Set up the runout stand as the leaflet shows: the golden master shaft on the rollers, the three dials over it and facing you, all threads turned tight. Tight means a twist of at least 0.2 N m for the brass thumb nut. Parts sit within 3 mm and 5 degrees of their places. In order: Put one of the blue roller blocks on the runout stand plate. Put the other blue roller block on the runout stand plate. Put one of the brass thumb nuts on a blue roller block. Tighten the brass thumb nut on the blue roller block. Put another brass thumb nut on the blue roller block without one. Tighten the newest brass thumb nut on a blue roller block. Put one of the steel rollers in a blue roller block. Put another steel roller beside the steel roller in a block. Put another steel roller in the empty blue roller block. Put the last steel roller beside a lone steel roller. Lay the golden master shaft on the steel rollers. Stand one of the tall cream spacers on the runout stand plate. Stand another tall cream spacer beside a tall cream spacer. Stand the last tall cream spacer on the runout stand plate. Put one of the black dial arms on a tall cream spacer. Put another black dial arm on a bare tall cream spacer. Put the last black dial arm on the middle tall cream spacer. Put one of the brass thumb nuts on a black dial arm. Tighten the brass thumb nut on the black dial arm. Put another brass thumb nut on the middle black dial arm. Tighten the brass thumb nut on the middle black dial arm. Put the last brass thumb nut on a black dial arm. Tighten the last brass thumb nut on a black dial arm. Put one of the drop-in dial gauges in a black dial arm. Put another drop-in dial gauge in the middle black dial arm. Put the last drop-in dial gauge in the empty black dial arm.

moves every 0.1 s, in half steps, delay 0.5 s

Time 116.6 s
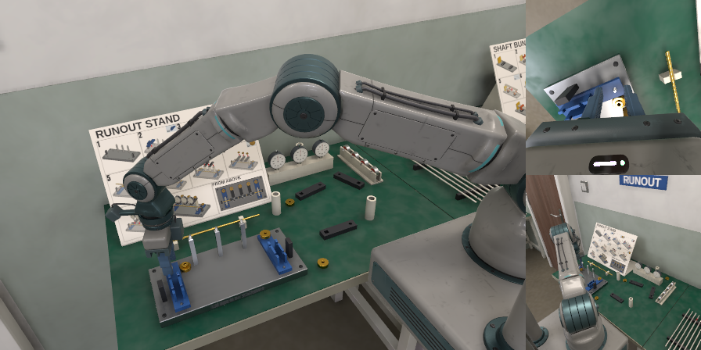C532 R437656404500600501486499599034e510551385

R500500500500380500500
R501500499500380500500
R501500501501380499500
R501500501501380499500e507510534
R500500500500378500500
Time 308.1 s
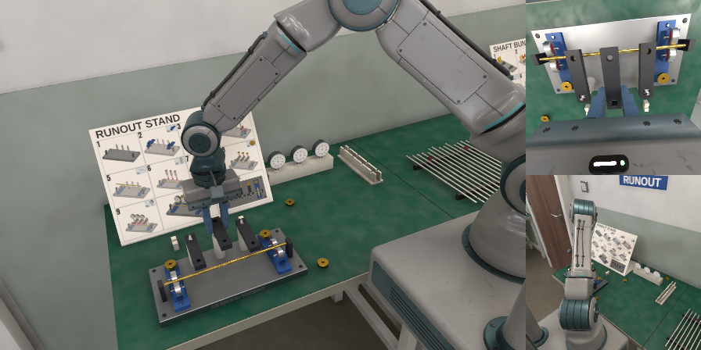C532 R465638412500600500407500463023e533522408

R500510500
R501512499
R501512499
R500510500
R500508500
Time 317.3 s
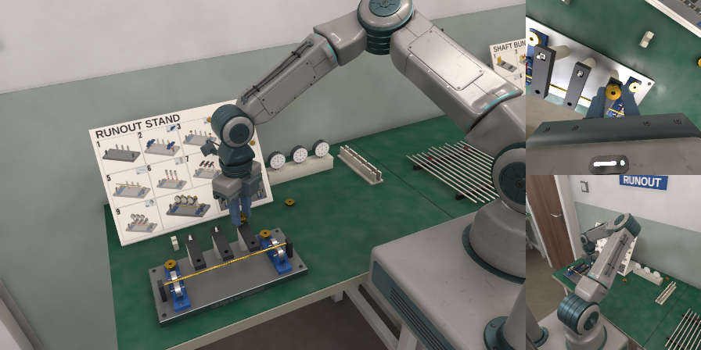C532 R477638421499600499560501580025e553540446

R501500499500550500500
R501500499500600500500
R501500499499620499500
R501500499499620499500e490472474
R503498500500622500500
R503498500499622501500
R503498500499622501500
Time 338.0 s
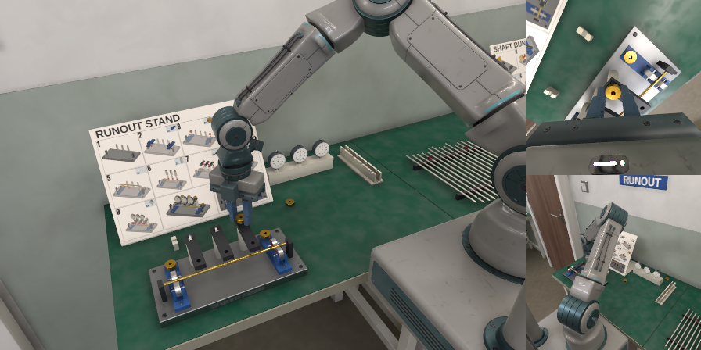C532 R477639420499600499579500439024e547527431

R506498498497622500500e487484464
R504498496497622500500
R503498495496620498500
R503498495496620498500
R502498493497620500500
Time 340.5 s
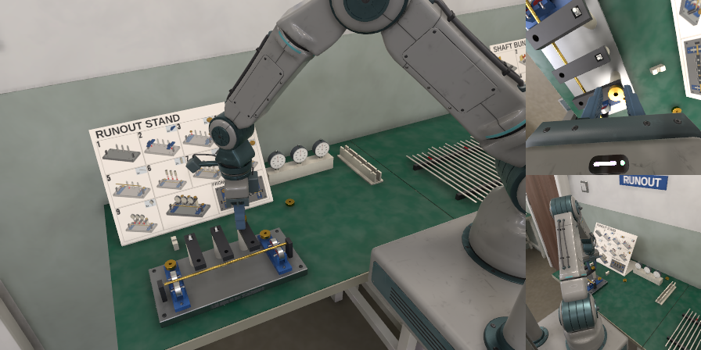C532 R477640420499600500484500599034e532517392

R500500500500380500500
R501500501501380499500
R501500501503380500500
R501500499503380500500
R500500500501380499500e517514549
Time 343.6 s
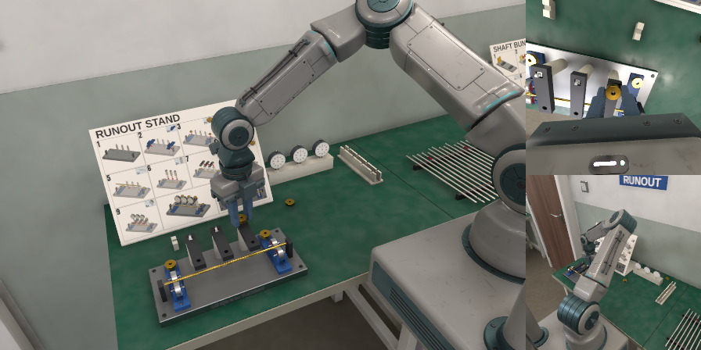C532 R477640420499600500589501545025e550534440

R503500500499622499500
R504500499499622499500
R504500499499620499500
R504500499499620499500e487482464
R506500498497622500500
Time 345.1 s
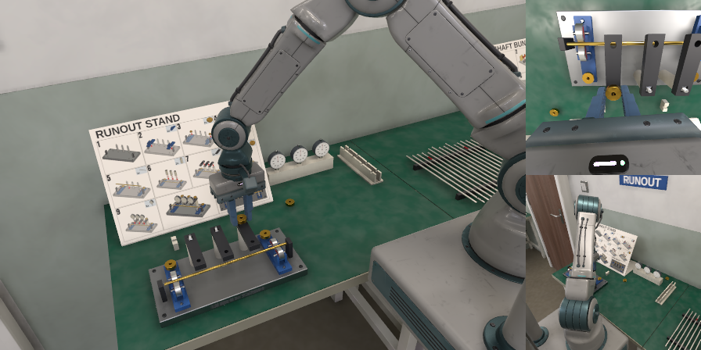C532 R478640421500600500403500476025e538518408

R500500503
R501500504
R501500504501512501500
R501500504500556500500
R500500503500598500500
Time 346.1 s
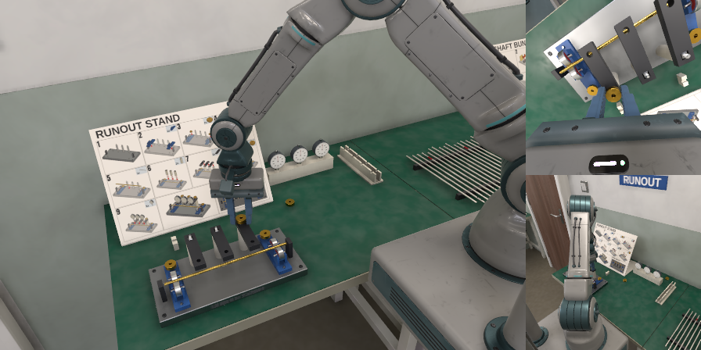C532 R478640421500600500403500523025e536517403

hold
hold
hold
hold
R500492500
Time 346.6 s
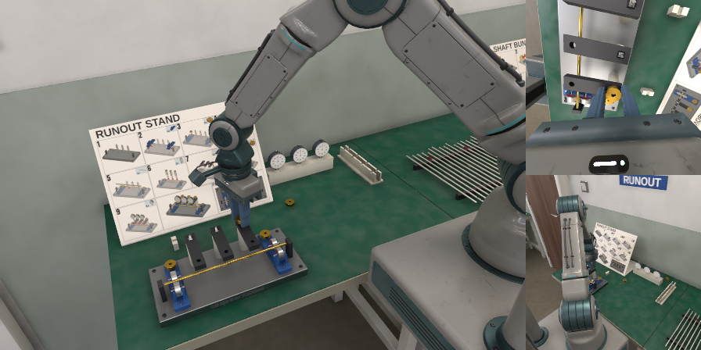C532 R478640421500600500443500582035e534517396

R501484501500498500500
R508474509500490500500
R514470519500478500506e527482521
R523470535500458500500
R534474553500438500500
R543488566501422499500
R548502575501412499500
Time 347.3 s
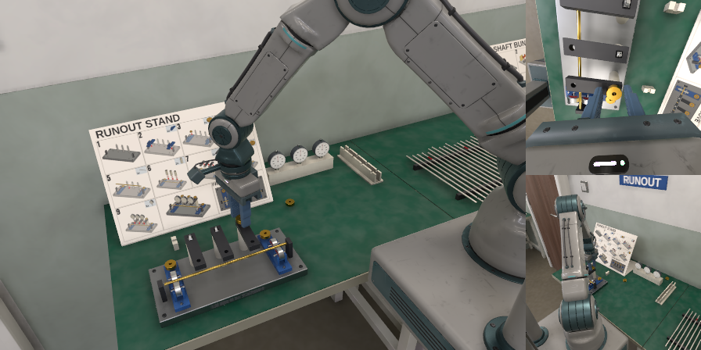C532 R478638421500600500442500582034e535515396

R551516578501408499500
R552524580501408499500
R552534580501406499500
R549542579500406500500
R548552575500410500500
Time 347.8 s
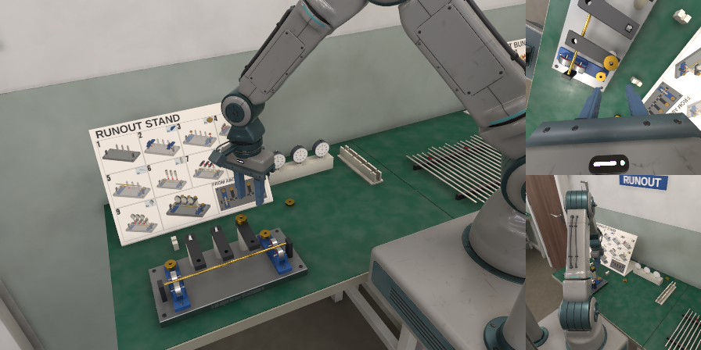C532 R486632434500600501409500542040e545512409

R547558571501418499500
R538558557501434499500
R526554541501450499500
R513540523500470500500
R506526510500488500500
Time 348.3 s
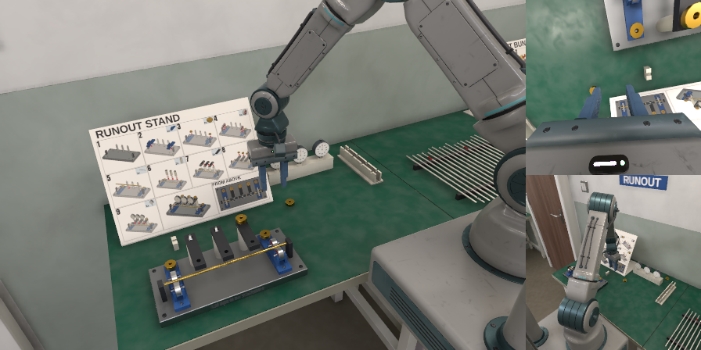C532 R499641455500600500409500458040e554518428

R504512504
hold
R500500500500500500500
hold
hold
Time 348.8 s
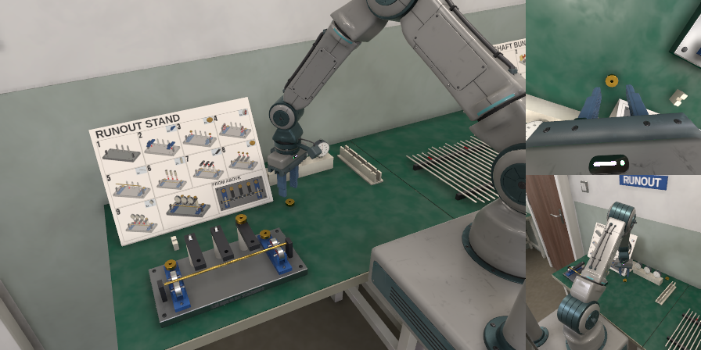C532 R507654466500600500439500421040e557528440

R501508499
R501520499
R503532497
R500538497
R500534497
R500522500e497516508
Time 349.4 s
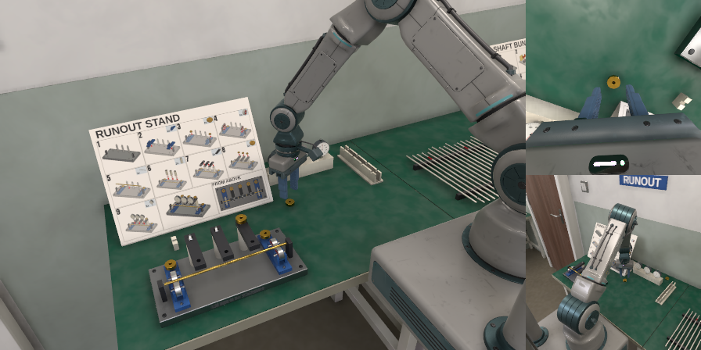C532 R507656466500600500439500421040e557528440

Re501508507
R501502499500502500500
hold
R500500500500500500460
hold
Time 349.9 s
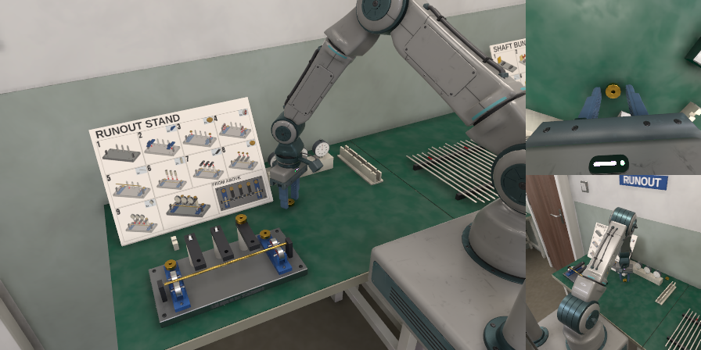C532 R507664466500600500439500420040e554533442

hold
hold
hold
hold
R500494500
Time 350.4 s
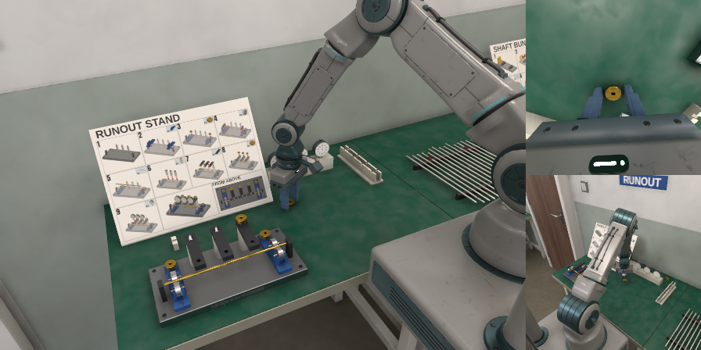C532 R507664466500600500439500421024e554534442

R499486499500498500500
R496472493500490500500
R491458487500480500500
R483448478500460500500
R474444467500440500500
R466448458500424500500
R459452454501414499500
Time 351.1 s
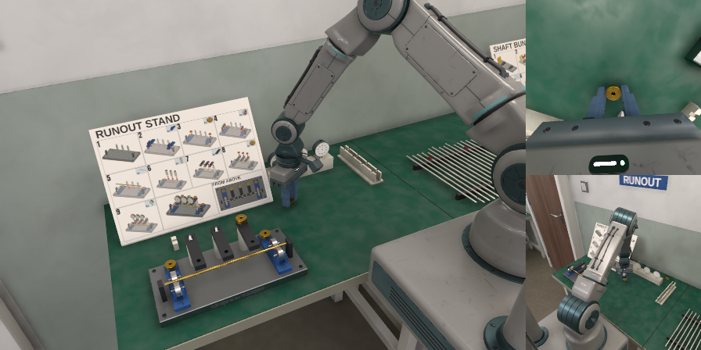C532 R507661465500600500441500419025e555532442

R456456451501410499500
R456460451499408499500
R458464449499408499500
R458466449500408500500e500508506
R458468449500408500500
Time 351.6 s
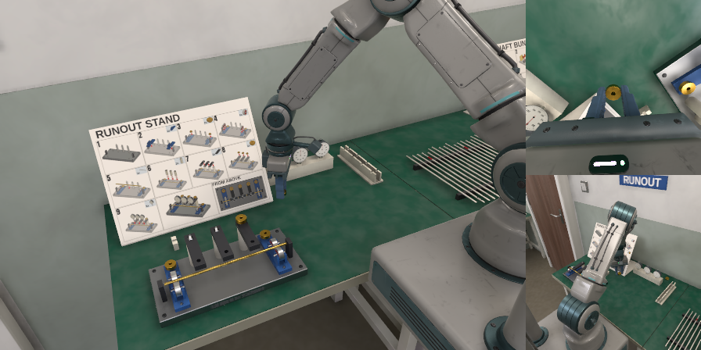C532 R499647456500600500495500400025e559525438

R457472452500410500500
R456476451500410500500
R456478448500408500500
R458480449500408500500
R459484451500408500500
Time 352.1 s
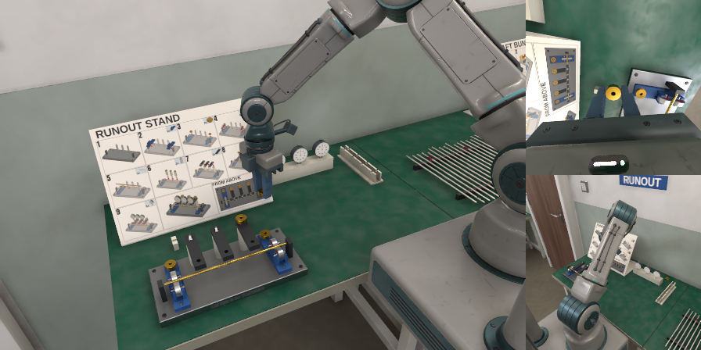C532 R488637443500600500573500431025e558526439

R459488451500408500500
R458492449500410500500e469534504
R457498452500412500500e467538502
R461504457500418500500e466536498
R468510464501432501500e470532497
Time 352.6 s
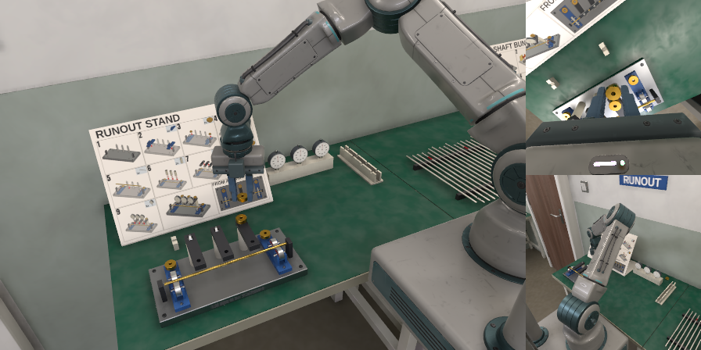C532 R476632429500600500600500510025e553530439

R478516472501450501500
R487518485500472500500
R493516493499488501500
R500510497499496501500
hold
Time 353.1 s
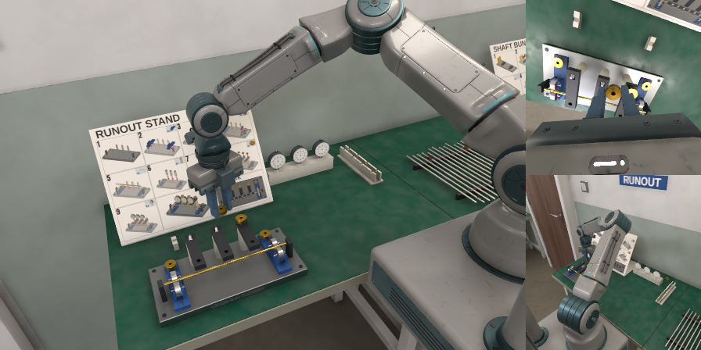C532 R466631418500600500569500573025e546538439

hold
hold
R500500500
R500502500501500499500
R500506500
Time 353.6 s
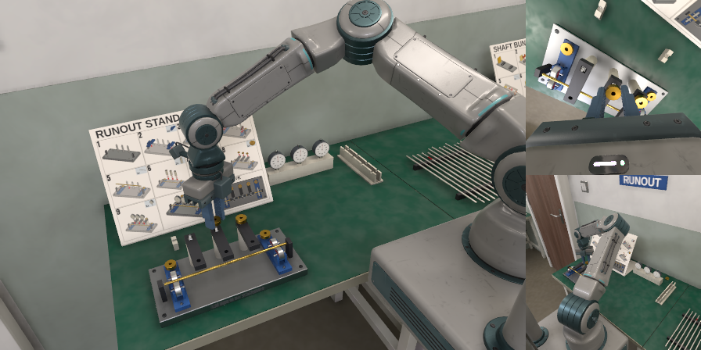C532 R464635415499600500554501584025e542543439

R500510500
R500510500
R500510500
R500510500
R500510500
R500508500
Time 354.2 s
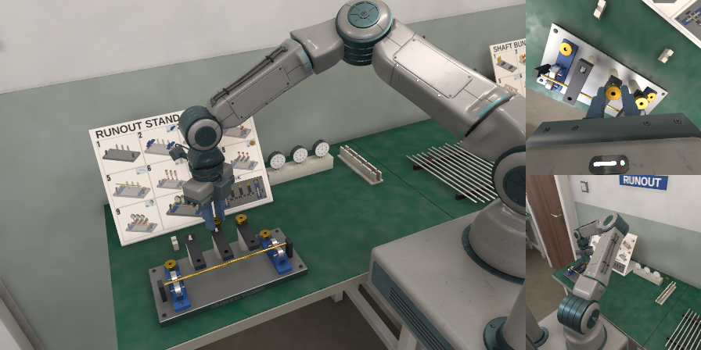C532 R464636415500600500554500584025e542543439

R500500500
hold
hold
hold
hold
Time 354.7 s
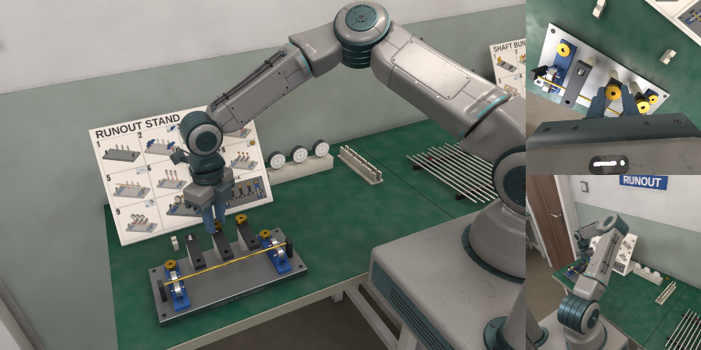C532 R463638415500600500554500584025e541544439

hold
R501500501500550500500
R500500500500600500500
R500498500500620500500
R500498500500620500500e493474474
R501498501500620500500
R501498501500620500500
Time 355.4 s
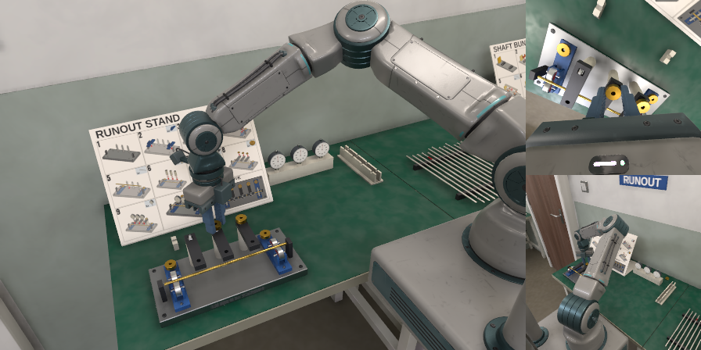C532 R463638415500600500565500576025e541543438

R501498501501622501500
R501498501501622501500
R501498499500622500500e491476468
R501498499500620500500
R501498499500620500500
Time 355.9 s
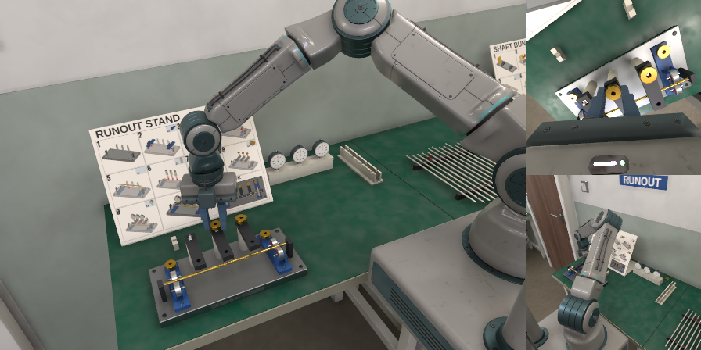C532 R463639415501600500597499476025e538536430

R501498499500622500500
R501498499500622500500
R501498499500620500500
R501498499500620500500
R501498499500620500500e492488464
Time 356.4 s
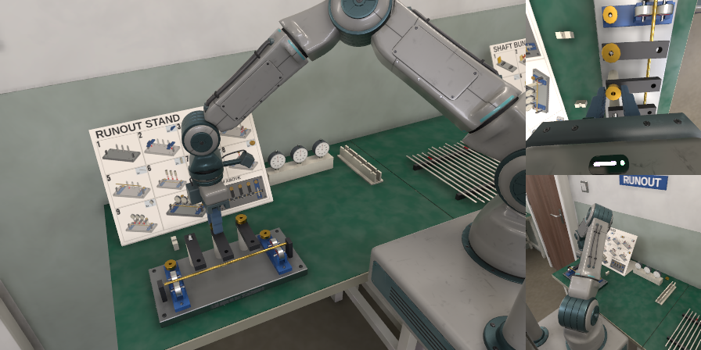C532 R463639415500600500520500402025e536529421

R500498497500620500500
R500498497500622503500
R500498497500622503500
R500498497499620501500
R499498496499620501500
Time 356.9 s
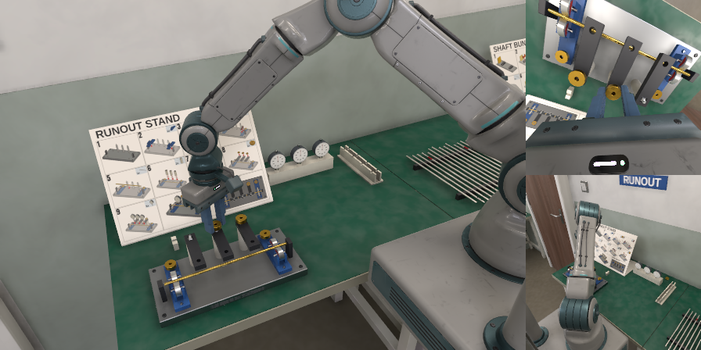C532 R464639416501600500420501440025e533525411

R499498496499620501500
R499498496500620500500e489498464
R499498496500612500500
R497496497499572501500
R497494497
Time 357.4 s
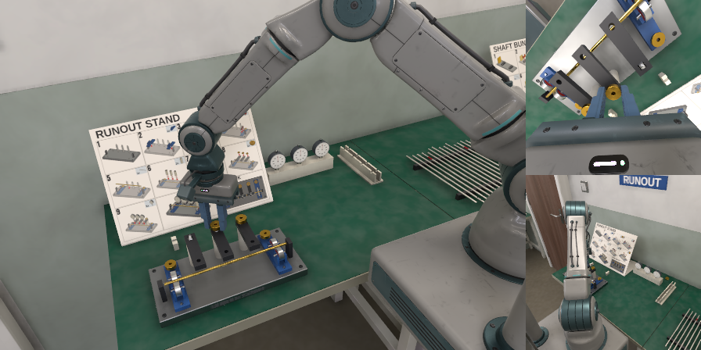C532 R464639416501600500411500546025e529523399

hold
hold
R500500500500500500500
hold
hold
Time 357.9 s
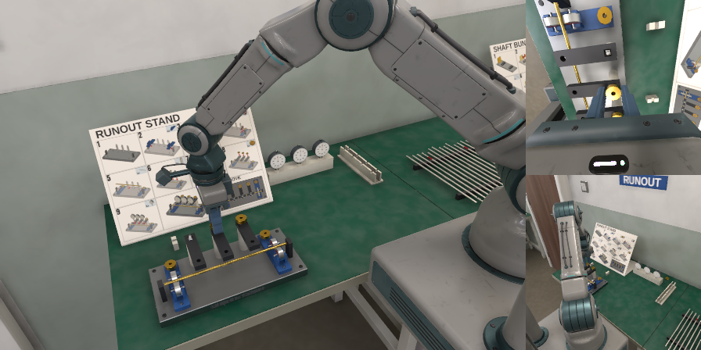C532 R464639416501600500468500595025e527523393

hold
R500500500500500500500
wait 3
R500500500500500500510
R500500500500500500509
hold
hold
R500498500500488500500
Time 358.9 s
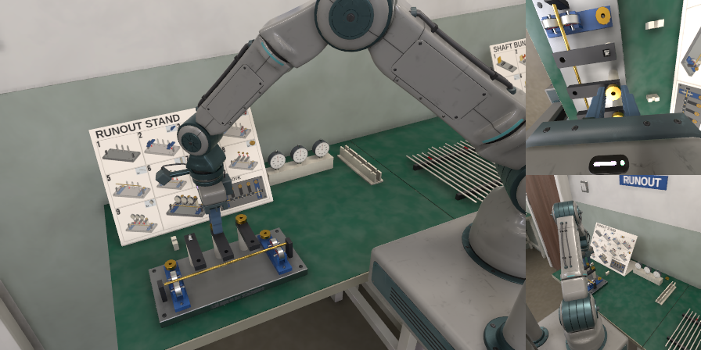C532 R464639416501600500469500595025e527523393

R499496499500444500500
R499494499500400500500
R500496500500382500500
R500498500500380500500
R501500499500380500500
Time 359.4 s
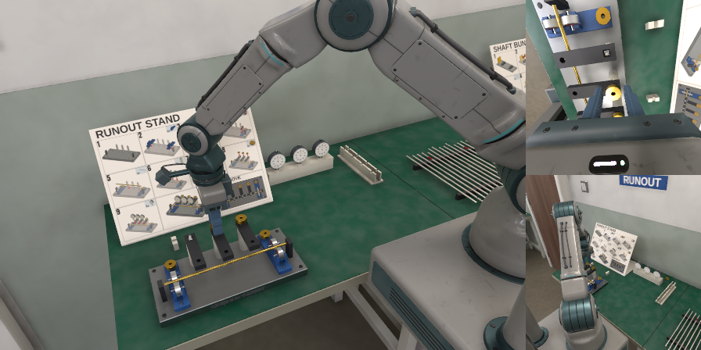C532 R464639416501600500468500595034e527523393

R501500499500378500500
R501502501500378500500e513508547
R501502501500380500500
R501500501500380500500
R500500500501380499500
